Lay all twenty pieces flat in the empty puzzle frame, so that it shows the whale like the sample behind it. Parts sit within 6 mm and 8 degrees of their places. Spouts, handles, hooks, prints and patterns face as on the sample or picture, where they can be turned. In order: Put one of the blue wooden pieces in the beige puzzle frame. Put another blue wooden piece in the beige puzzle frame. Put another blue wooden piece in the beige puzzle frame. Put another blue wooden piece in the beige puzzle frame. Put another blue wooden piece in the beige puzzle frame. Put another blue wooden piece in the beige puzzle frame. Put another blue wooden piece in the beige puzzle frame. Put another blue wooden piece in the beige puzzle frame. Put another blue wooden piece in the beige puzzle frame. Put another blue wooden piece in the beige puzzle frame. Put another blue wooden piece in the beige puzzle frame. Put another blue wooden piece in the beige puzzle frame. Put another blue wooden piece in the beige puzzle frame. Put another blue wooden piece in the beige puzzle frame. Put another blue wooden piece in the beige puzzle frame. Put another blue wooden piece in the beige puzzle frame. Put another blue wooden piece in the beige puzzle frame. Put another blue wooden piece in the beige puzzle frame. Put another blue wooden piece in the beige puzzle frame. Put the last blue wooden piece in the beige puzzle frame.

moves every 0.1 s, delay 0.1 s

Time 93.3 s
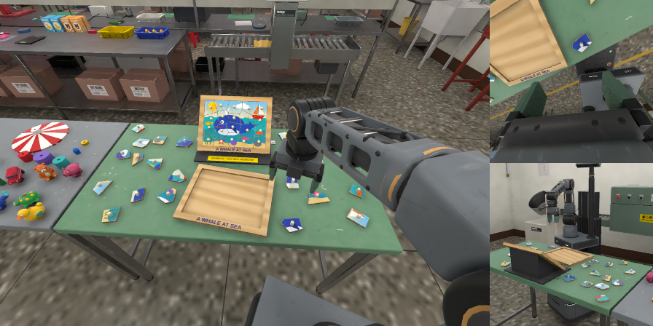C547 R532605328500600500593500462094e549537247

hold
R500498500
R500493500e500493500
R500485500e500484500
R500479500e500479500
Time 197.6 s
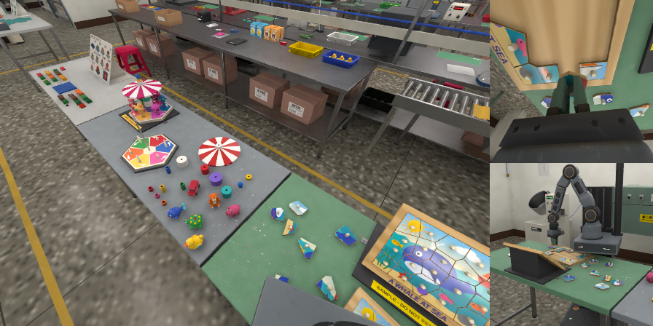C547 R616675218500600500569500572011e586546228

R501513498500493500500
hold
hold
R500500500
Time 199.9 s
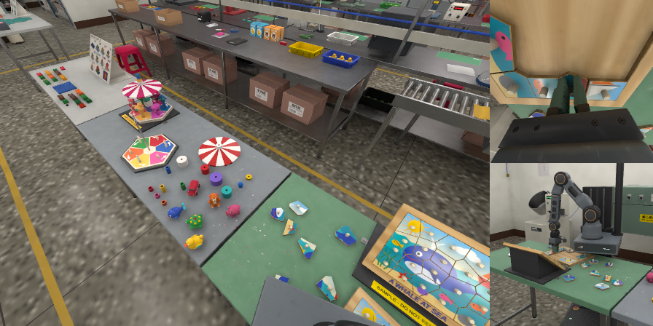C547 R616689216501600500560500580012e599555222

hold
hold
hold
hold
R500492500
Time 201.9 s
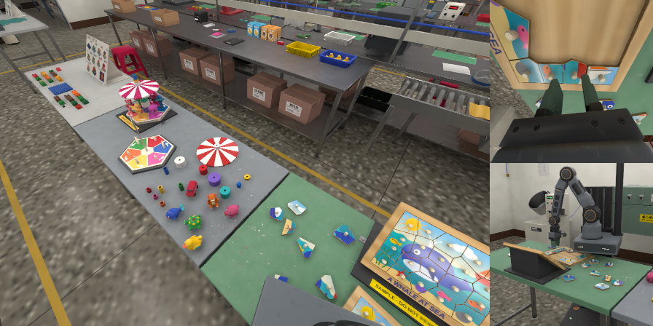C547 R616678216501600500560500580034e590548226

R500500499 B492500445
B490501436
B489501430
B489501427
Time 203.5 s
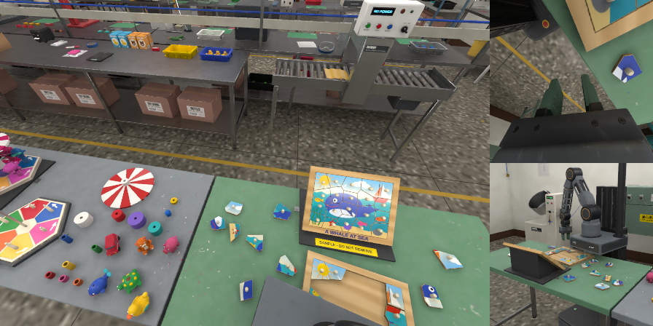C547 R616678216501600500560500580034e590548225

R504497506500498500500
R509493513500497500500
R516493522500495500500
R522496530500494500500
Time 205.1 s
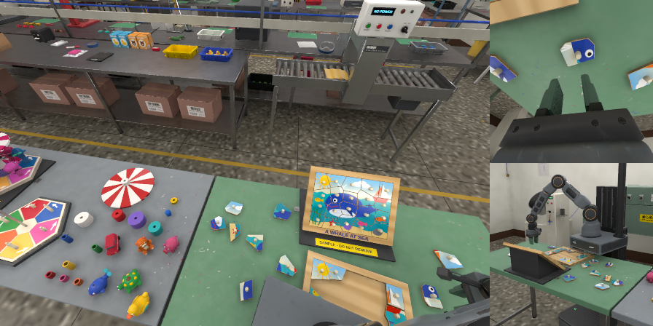C547 R658676274500600499531501595034e605560257

R532500543501494499500
R532500543500494499500
R531501543500493500500
R530503542501493500500
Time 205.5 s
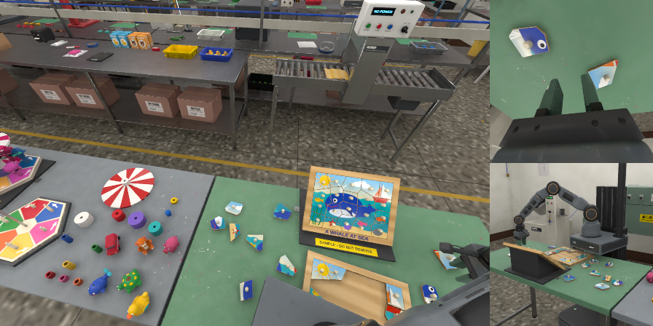C547 R672676293500600499521501598034e610571266

R526506535501494500500
R519509526500494500500
R511510515500495499500
R506508506501496499500
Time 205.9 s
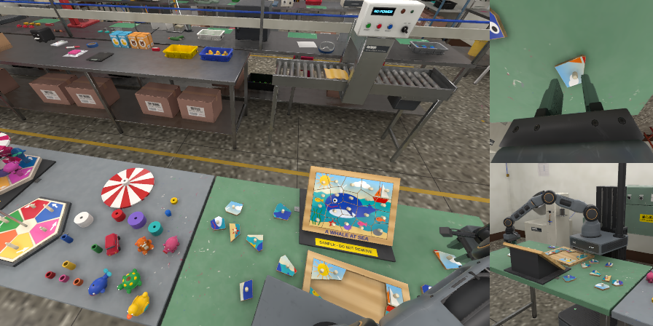C547 R681679307499600499512501599034e615586273

R502504502
hold
hold
hold
R500506499
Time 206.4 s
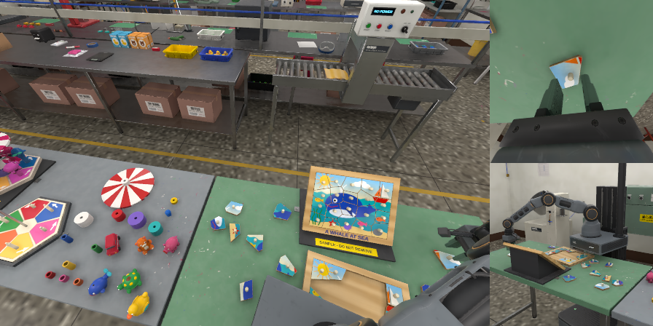C547 R682681308500600500509500600034e616589274

R500512498
R501516498
R501516498
R500515499
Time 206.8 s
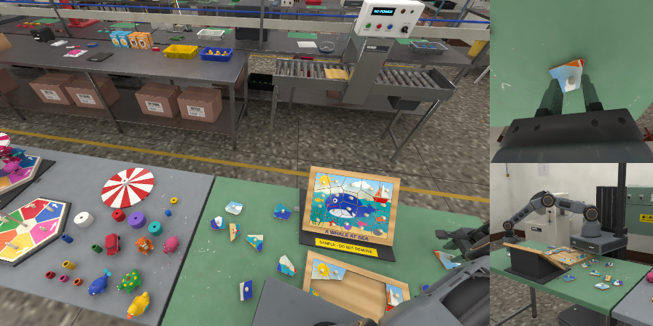C547 R682685308500600500509500600034e617591274

R500512499500500500486
R500509500
R500505500
hold
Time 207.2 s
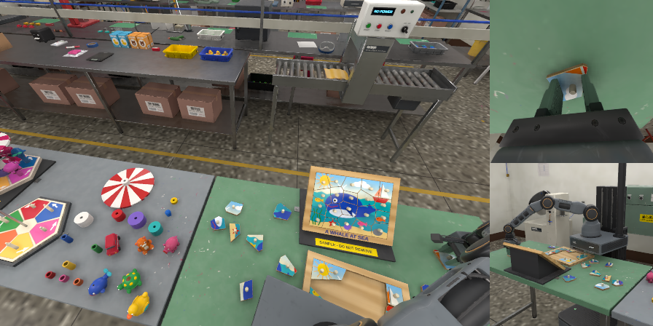C547 R682690307500600500509500600034e618595275

hold
R500500500500500500477
hold
hold
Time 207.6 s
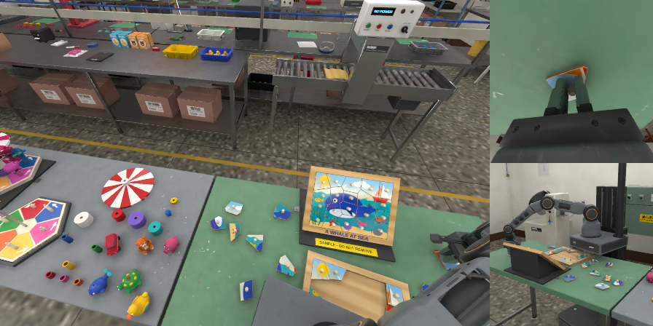C547 R682691307500600500509500600012e618595275

hold
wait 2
R500494500
R500487500500502500500
R498483499500509500500
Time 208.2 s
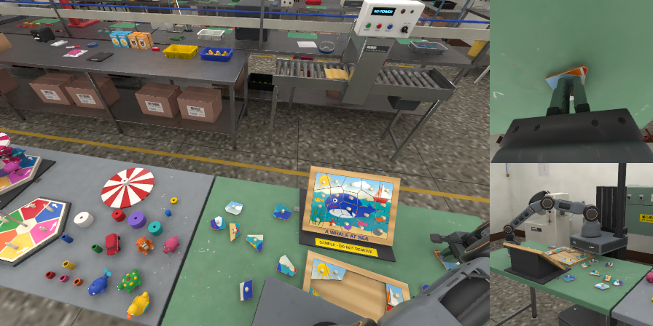C547 R682690307500600500509500600011e618595275

R495482498500517500500
R490480497500526500500
R483479495499533500500
R477482492499535500500
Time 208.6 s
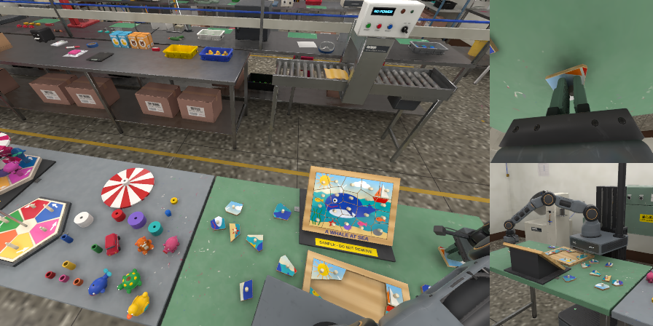C547 R680682307500600500533499594011e616587274

R473487490500536501500
R470492490500536501500
R469496490500536500500
R469499490500536500500
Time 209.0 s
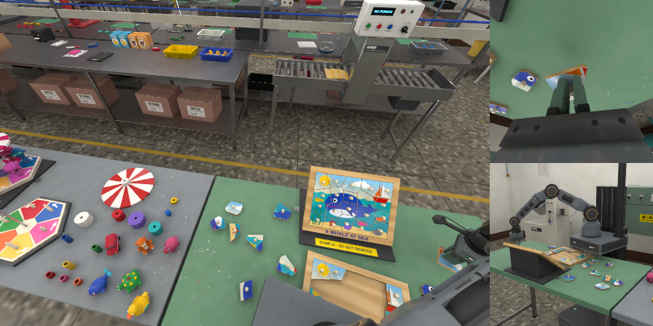C547 R669676303500600500577500564011e610574271

R470500489500536501500
R470500489500536501500
R469500489500537500500
R469500489500537500500
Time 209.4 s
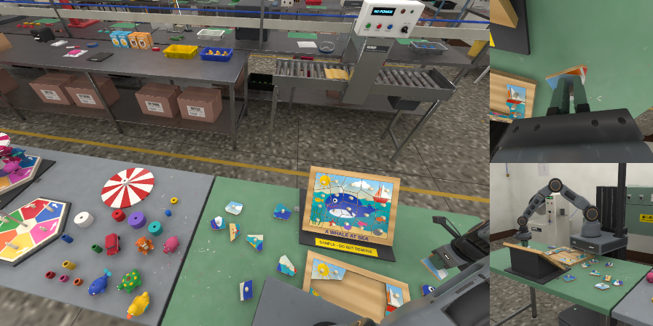C547 R655676298500600500599500514011e603565269

R469500489500536500500
R469500490500536501500
R469500490500536501500
R470500489500536500500
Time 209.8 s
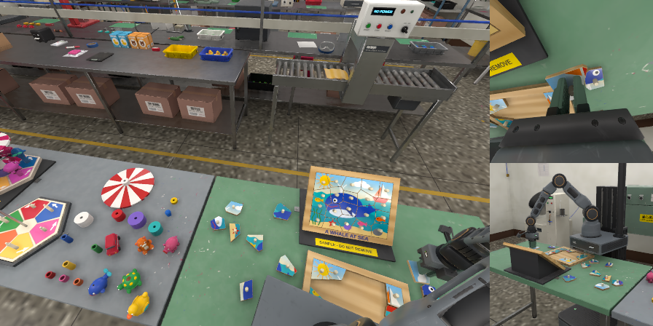C547 R642676293500600500592500460011e597558267

R470500489499536500500
R469500489500536501500
R469500490500536501500
R469500489500536500500
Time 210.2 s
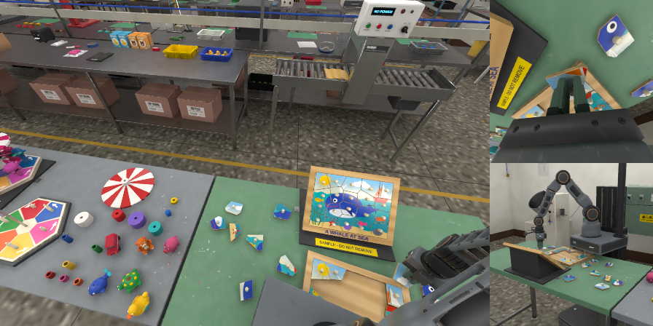C547 R628676288500600500558500419011e591553265

R469502489500537500500
R470504490500537500500
R472507490500536501500
R477509492500536500500
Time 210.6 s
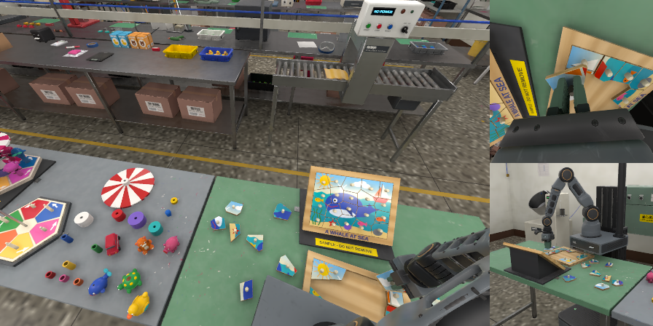C547 R615677284500600500507500400011e586549264

R484510494500535500500
R491509497500528501500
R496506499500519500500
R499503500500510500500
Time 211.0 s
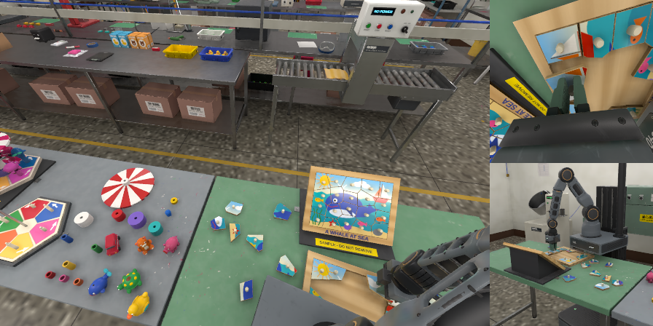C547 R607681281500600500458500409011e586550266

hold
hold
hold
R501505499
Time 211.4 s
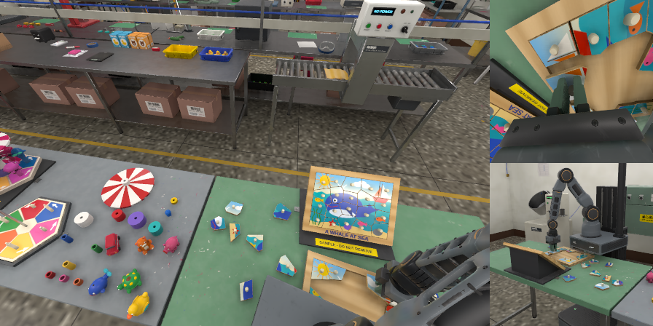C547 R607681281500600500450500413011e587550266

R502510499500499500500
R502510499
R501508499
R501506500
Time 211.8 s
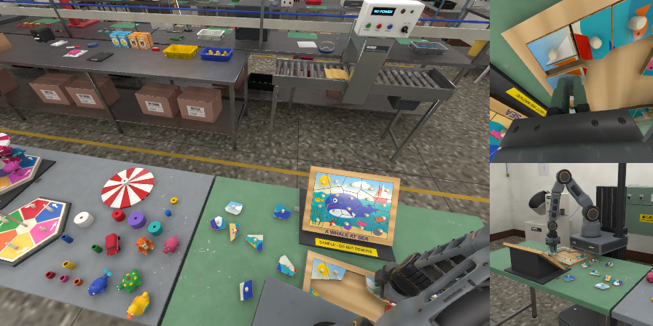C547 R608685281500600500451500413011e590553268

R501505500
R502505501
R503505501
R503505501
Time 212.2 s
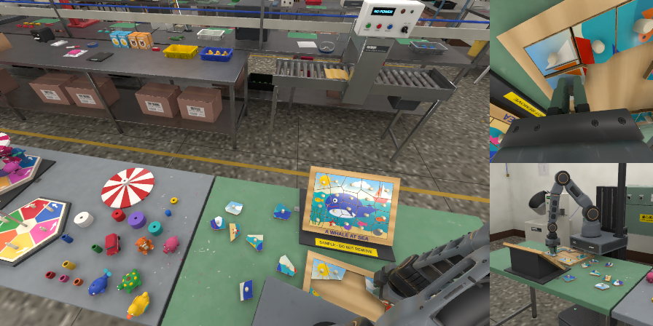C547 R608687281500600500451500413011e592554269

R502504500
hold
hold
R501501500500500500511
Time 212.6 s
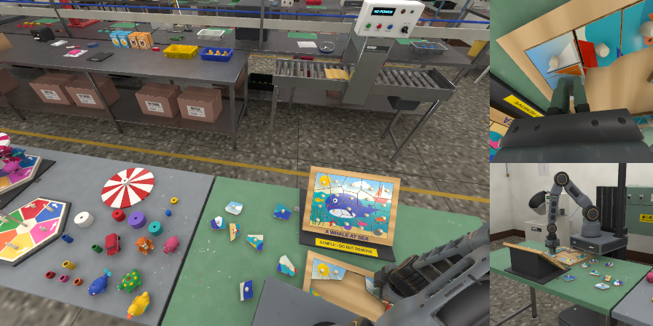C547 R609688281500600500451500413011e593556270

hold
hold
hold
hold
hold
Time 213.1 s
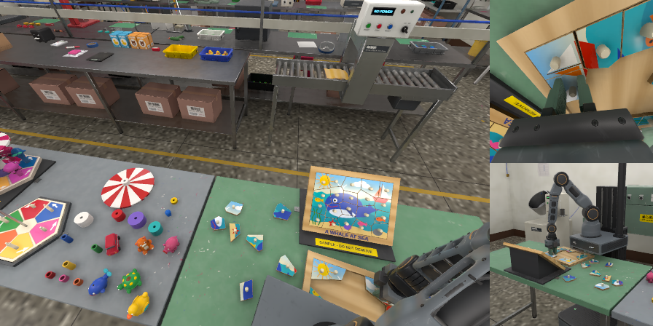C547 R609689281500600500451500413022e593556270

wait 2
R500493500
R499485501500499500512
R494479503500494500500
R488477506500488500500
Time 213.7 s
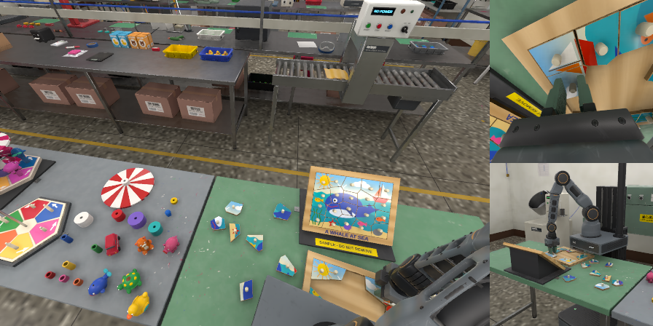C547 R609684281500600500453500412022e588552267

R477479513500482500500
R465483521500478500500
R458490526500476500500
R456496528500476500500
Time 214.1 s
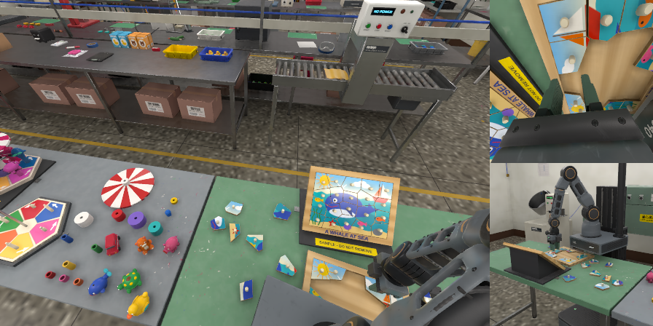C547 R599677287500600500475500403034e579547267

R455500529500476500500
R455501531500476501500
R456501532500476501500
R456500532500475501500
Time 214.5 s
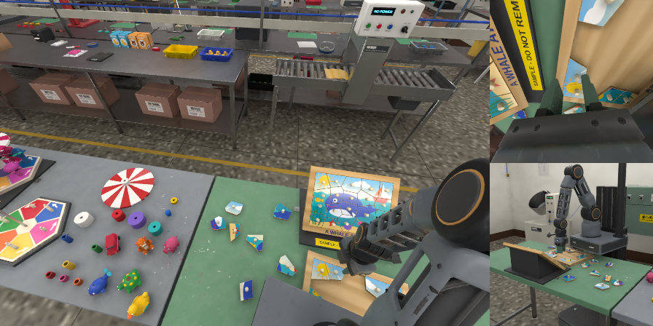C547 R578676301500600500516499401034e564546275

R457500533500475501500
R457500534500476501500
R458500535501476501500
R459501536501476501500
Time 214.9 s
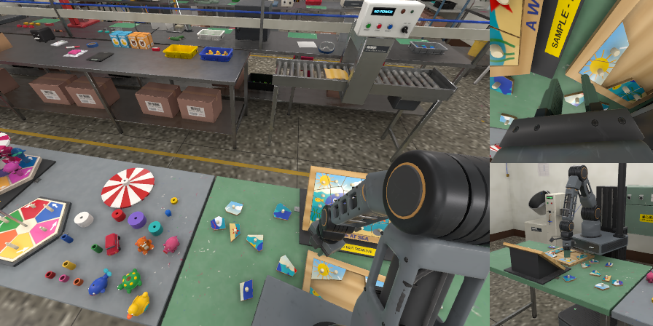C547 R559675315500600499550499414034e554548281

R460501537500476501500
R460501537500475500500
R461500538500475500500
R462500539500476501500
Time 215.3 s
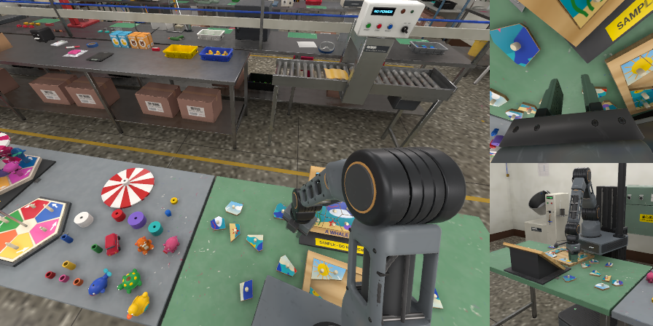C547 R544676329501600499575499434034e547552287

R463500539500476501500
R464500539501476501500
R465500540501476501500
R465501541500476500500
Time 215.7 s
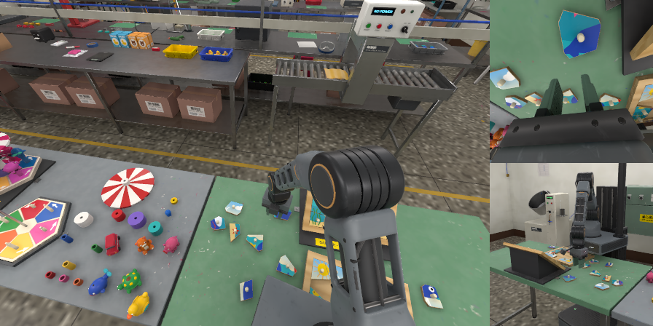C547 R528676346500600500594500466034e539559294

R466502542500476500500
R468503540500476501500
R474506533501476501500
R481509526501477501500
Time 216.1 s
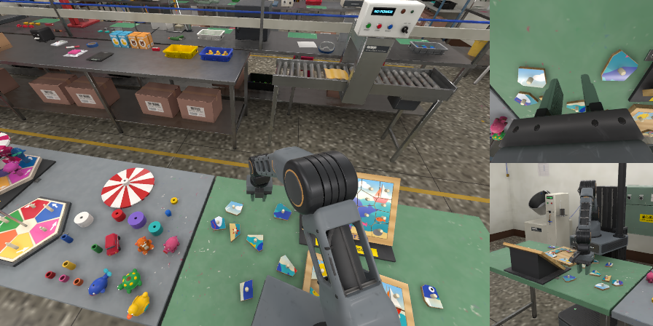C547 R513676363500600499600500502034e532571302

R489509516501481500500
R496508507500487500500
R499504502500494500500
hold
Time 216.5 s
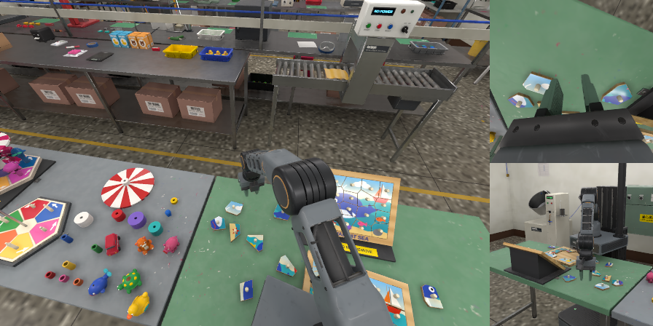C547 R507680371500600500595500530034e528580306

hold
hold
hold
B499500499
B495500490
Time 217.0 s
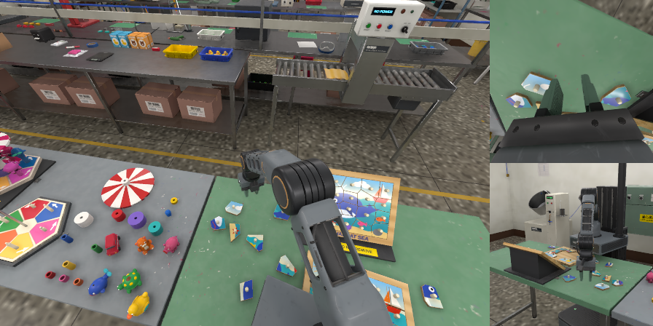C547 R507680371500600500595500531034e528580306

B487500474
R501500499 B478501455
B471502442
R502499500 B467502436
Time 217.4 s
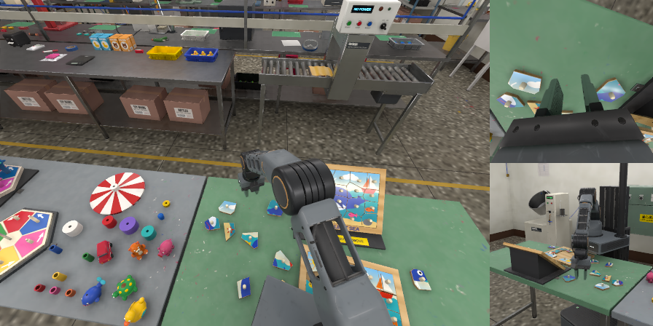C547 R507681371500600500595500531034e527580307

B467502437
R500500500 B470502442
B476501454
B484501471
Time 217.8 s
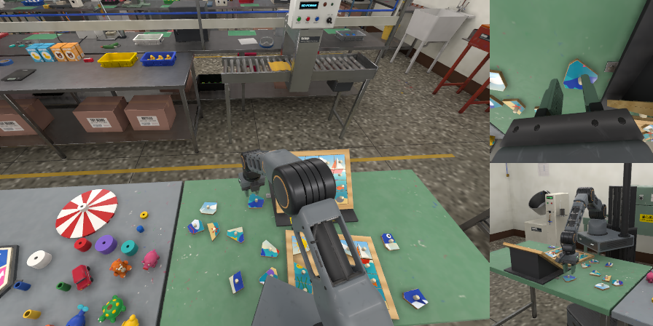C547 R508680371500600500595500531034e528580308

R499500500 B493500488
R498500500
hold
hold
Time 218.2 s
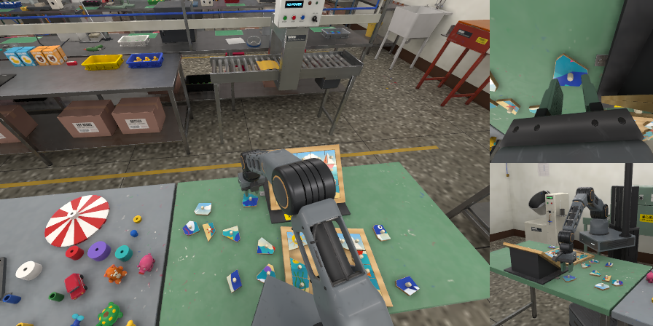C547 R507680371500600500595500531034e528580306

hold
hold
R500506500
R499512499
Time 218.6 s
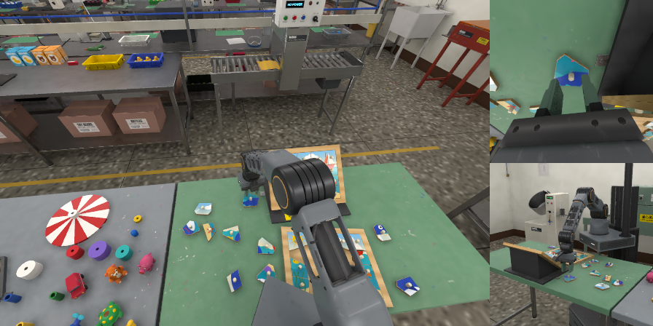C547 R507681371500600500595500531034e528580306

R499516499
R499516499
R500515499
R500512500500500500486
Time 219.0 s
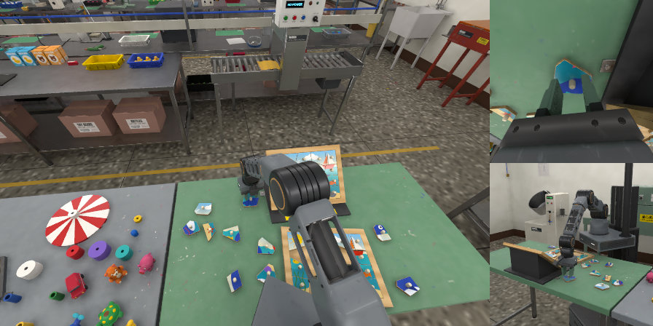C547 R507687371500600500595500531034e528583308

R500509500
R500505500
R500502500
hold
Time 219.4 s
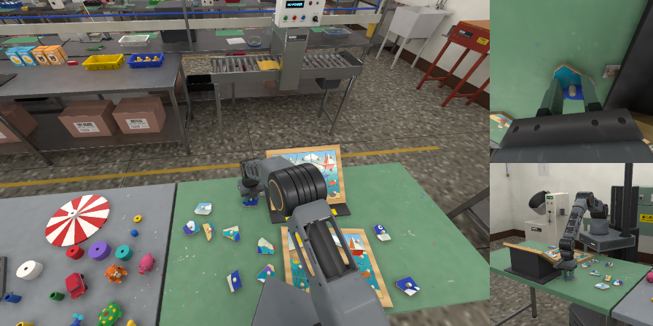C547 R507691371500600500595500531023e527586309

R500500500500500500477
hold
hold
hold
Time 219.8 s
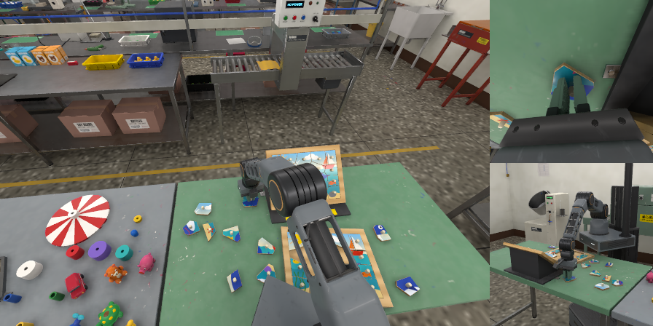C547 R507691371500600500595500531011e527586309

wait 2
R500494500
R500486499500501500500
R498478498500508500500
R497472495500516500500
